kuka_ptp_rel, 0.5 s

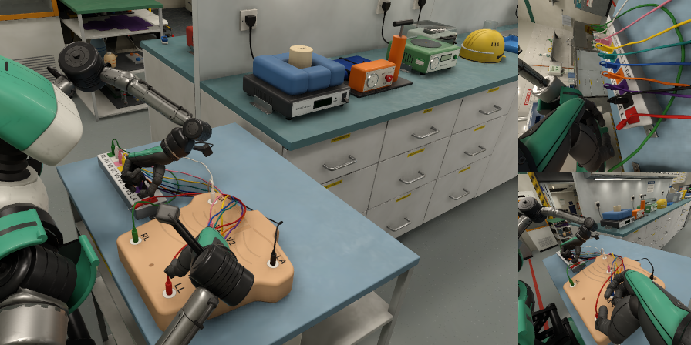R joints 146 116 -95 127 140 -88 11, 310 -287 996, -34 60 -72, 87 50 0, 6, tips 18 32 107, 18 62 108, 7 43 74, -10 41 66, -21 39 59. L joints 143 15 -121 94 158 -112 165, 354 44 915, -60 -28 -75, 42 -91 1, 6, tips 18 -32 107, 18 -62 108, 7 -44 74, -10 -40 66, -21 -39 60. Torso joints 113. Base. Camera 95 -792 1523, 51 68 -53, 82 -57 5

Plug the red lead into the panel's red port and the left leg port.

R: GRIP(5.6)
L: PTP_REL {A1 0.07, A2 0.38, A3 -0.08, A4 0.41, A5 -0.15, A6 0.06, A7 -0.04}
L: GRIP(5.4)
